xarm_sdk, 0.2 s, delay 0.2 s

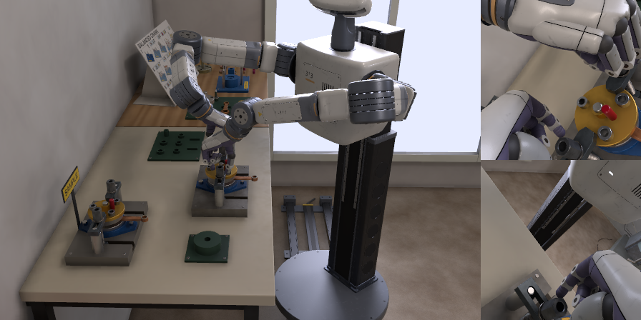R 416 -112 127, -1 1 -100, -96 27 1, 18, tips 15 24 124, 16 69 125, 6 44 74, -10 41 66, -22 40 59. L 498 -5 128, 0 1 -100, -41 91 1, 18, tips 15 -24 124, 15 -71 126, 6 -43 74, -10 -40 66, -21 -40 59. Camera 1179 1046 842, -51 -71 -48, -81 59 -1
right.set_servo_cartesian([416.5, -112.2, 127.2, 179.6, 0.3, -105.4])
right.set_gripper_position(157)
right.move_thumb(15.1, 23.8, 124.0)
right.move_index(15.5, 69.4, 125.3)
right.move_middle(6.2, 43.6, 73.9)
right.move_ring(-10.1, 40.5, 65.7)
right.move_little(-21.5, 39.6, 59.3)
left.set_servo_cartesian([497.9, -5.2, 128.5, 179.5, 0.0, -155.9])
left.set_gripper_position(161)
left.move_thumb(14.8, -23.8, 124.2)
left.move_index(14.8, -70.6, 125.6)
left.move_middle(6.3, -43.2, 73.7)
left.move_ring(-9.9, -40.4, 65.9)
left.move_little(-21.3, -39.5, 58.6)

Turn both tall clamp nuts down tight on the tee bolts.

right.set_servo_cartesian([417.2, -111.9, 127.3, 179.9, 0.3, -81.6])
right.set_gripper_position(156)
right.move_thumb(15.3, 23.7, 124.1)
right.move_index(15.4, 69.2, 125.2)
right.move_middle(6.5, 43.8, 74.6)
right.move_ring(-10.1, 40.5, 65.8)
right.move_little(-20.9, 39.2, 59.6)
left.set_servo_cartesian([498.2, -5.1, 129.1, 179.8, 0.1, -131.8])
left.set_gripper_position(160)
left.move_thumb(14.9, -23.4, 124.2)
left.move_index(14.7, -70.2, 125.6)
left.move_middle(6.2, -43.5, 73.4)
left.move_ring(-10.0, -40.4, 66.0)
left.move_little(-21.2, -39.6, 59.0)
